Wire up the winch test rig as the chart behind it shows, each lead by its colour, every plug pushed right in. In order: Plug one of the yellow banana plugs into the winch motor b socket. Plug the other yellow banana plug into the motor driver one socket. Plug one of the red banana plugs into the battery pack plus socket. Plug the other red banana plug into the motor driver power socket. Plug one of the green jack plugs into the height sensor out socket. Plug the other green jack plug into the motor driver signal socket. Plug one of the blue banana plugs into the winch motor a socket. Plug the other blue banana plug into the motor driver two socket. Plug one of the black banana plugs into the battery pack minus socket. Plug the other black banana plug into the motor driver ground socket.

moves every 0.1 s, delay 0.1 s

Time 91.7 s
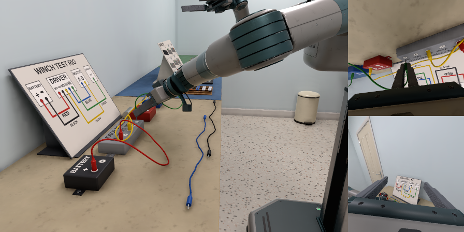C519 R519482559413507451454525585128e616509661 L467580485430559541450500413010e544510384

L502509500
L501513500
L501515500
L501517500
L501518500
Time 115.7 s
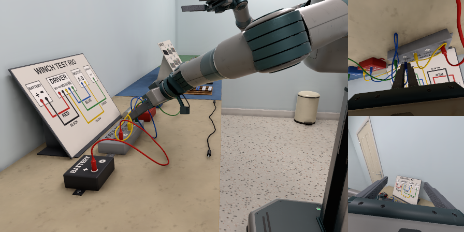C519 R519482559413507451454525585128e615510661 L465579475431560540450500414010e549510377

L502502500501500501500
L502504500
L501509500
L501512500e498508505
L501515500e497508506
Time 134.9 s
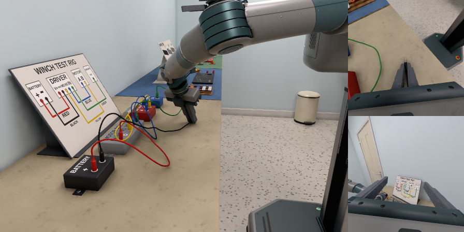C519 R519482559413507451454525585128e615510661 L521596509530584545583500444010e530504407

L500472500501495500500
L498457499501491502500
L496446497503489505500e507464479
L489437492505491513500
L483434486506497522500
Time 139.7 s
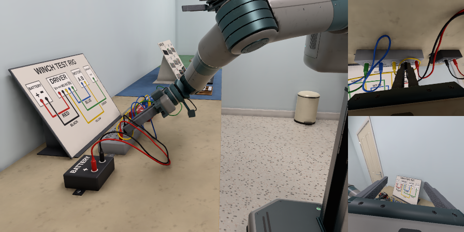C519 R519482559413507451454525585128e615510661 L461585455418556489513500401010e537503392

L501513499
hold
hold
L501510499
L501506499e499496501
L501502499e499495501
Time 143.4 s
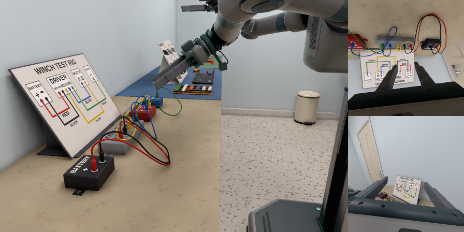C519 R519482559413507451454525585128e615510661 L486547458419558490512500401060e543482383

hold
hold
hold
hold
hold
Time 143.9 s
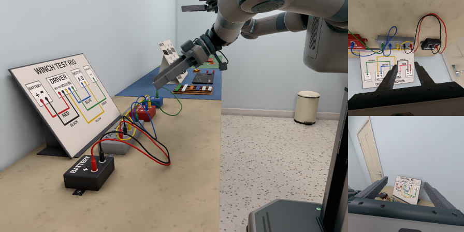C519 R519482559413507451454525585128e615510661 L486547458419558490512500401060e543482384

done
